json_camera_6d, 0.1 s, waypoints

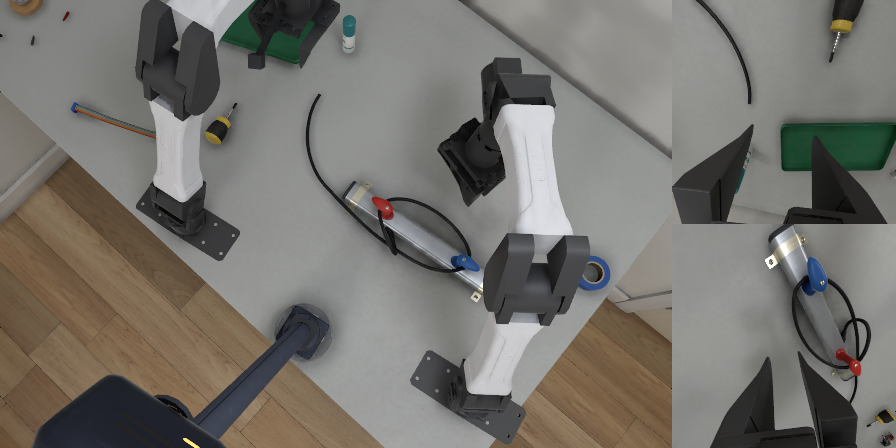R 241 -48 959, -16 35 92, -81 49 -33, 35. L -94 -309 1012, 1 23 97, -85 -51 13, 75. Camera 1026, -1 -22 -97
{"right": {"position": [0.241, -0.048, 0.959], "rotation": [0.566, 0.799, -0.203, -0.809, 0.489, -0.326], "gripper": 0.035}, "left": {"position": [-0.094, -0.309, 1.012], "rotation": [-0.529, 0.826, -0.194, -0.848, -0.514, 0.127], "gripper": 0.075}}

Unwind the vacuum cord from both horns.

{"right": {"position": [0.193, -0.059, 0.976], "rotation": [0.789, 0.604, -0.115, -0.588, 0.686, -0.428], "gripper": 0.035}, "left": {"position": [-0.094, -0.309, 1.012], "rotation": [-0.529, 0.826, -0.194, -0.848, -0.514, 0.127], "gripper": 0.075}}
